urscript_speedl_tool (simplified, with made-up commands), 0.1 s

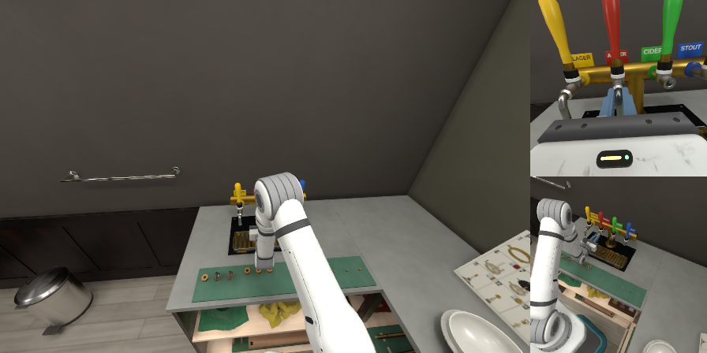R -21 622 626, -8 0 100, 100 0 8, 13. Base. Camera 806, 0 53 85, 100 0 0

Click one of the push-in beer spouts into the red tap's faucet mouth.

speedl(in_tool([0.000, -0.002, -0.011, -0.02, 0.02, -0.01]), a=5)
rq_move(200)
set_base([0.000, 0.000, 0.00])
